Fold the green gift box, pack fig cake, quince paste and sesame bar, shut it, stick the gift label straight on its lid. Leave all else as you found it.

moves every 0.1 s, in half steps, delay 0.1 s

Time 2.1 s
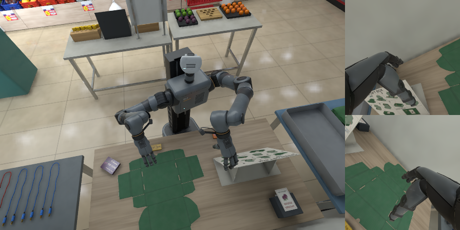C557 R458729334500600500542500409096t517487622i529606624m506607625r482607621e404742406 L552706320500600500457501590096t517513622i529394623m506393625r482393621e593679414

hold
R500496500 L500496500
R500486500e500486500 L500486500e500486500
R500472500e500472500 L500472500e500472500
R501460501e500460500 L500460503e500460500
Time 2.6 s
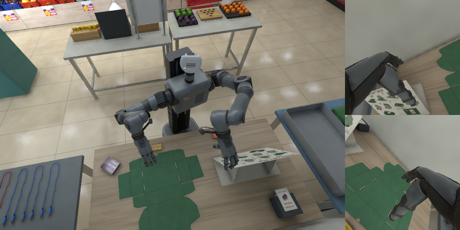C557 R458727334500600500542500409096t517487622i529606624m506607625r482607621e405741406 L552704320500600500457501590096t517513622i529394623m506393625r482393621e592678414

R500450503e500454497 L500452503e497458500
R499450501e500454497 L500450500e497458500
R500454500e500456497 L500454500e497458500
R501462499e500462500 L500462500e500460500
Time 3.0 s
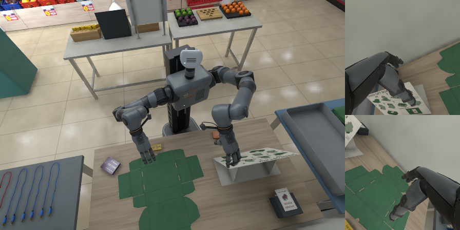C557 R458717334500600500542500409096t517487622i529606624m506607625r482607621e404731405 L552693320500600499457501590096t517513622i529394623m506393625r482393621e592669414

R500462500e500462500 L500462500e500460500
R501460501e500462500 L500460500e500460500
R501460501e500460500 L500458500e500460500
R500462500e499460501 L501460501e500460500
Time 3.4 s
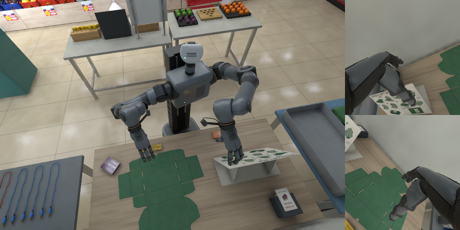C557 R458708334500600500542500409096t517487622i529606624m506607625r482607621e405723405 L552685320500600500457501590096t517513622i529394623m506393625r482393621e592660414

R500462500e499462501 L501462501e500462500
R500464500e500464500 L500464500e501464499
R500460500e500462500 L500460500e500460500
R500460500e500460500 L500460500e500460500
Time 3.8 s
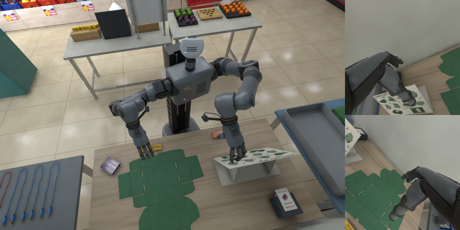C557 R458700334500600500542500409096t517487622i529606624m506607625r482607621e405714405 L552676320500600500457501590096t517513622i529394623m506393625r482393621e592652414

R501464501e500464503 L500464500e503460500
R501476501e500472506 L500478500e506466500
R500490500e499486507 L501490501
Re499496504
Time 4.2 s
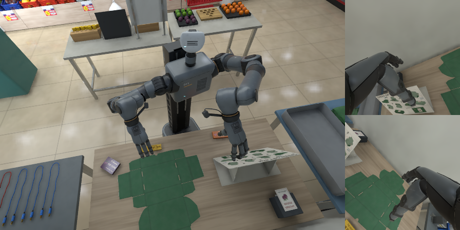C557 R458693334500600500542500409096t517487622i529606624m506607625r482607621e405706406 L552670320500600499457501590096t517513622i529394623m506393625r482393621e592644414

hold
hold
L500498500
hold
B500500503
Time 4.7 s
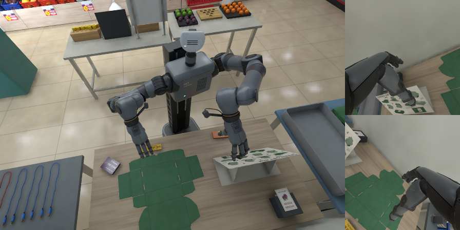C557 R458693334500600500542500409096t517487622i529606624m506607625r482607621e404706406 L552670320500600500457501590096t517513622i529394623m506393625r482393621e593643414

B500500510
B500500519
B500500528
R504498501 B500500535
